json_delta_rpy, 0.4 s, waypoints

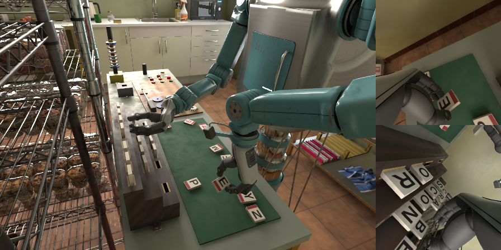R 561 22 173, 100 1 7, -1 100 -5, 36, tips 15 21 124, 21 72 126, 4 72 126. L 355 220 72, 20 -47 -86, 33 -79 51, 28, tips 14 -24 125, 21 -66 126, 4 -68 125. Base. Camera 597 563 501, -30 -79 -53, -94 33 3

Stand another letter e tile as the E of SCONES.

{"right": {"position": {"x": -54.9, "y": -35.3, "z": 9.8}, "rotation": {"roll": -8.5, "pitch": 11.7, "yaw": 12.7}, "grip": 0.40, "thumb": {"thumb_x": 0.9, "thumb_y": -0.6, "thumb_z": 0.5}, "index": {"index_x": 0.0, "index_y": 1.5, "index_z": 0.0}, "middle": {"middle_x": 0.0, "middle_y": 1.6, "middle_z": 0.0}}, "left": {"position": {"x": 8.6, "y": -102.3, "z": 9.6}, "rotation": {"roll": -24.0, "pitch": -0.2, "yaw": 10.8}, "grip": 0.14, "thumb": {"thumb_x": 0.7, "thumb_y": -7.4, "thumb_z": -1.2}, "index": {"index_x": -0.8, "index_y": 5.4, "index_z": -0.9}, "middle": {"middle_x": 0.1, "middle_y": 1.7, "middle_z": -0.5}}, "base": {"forward": -0.1, "left": -0.1, "turn_left": 0.0}}
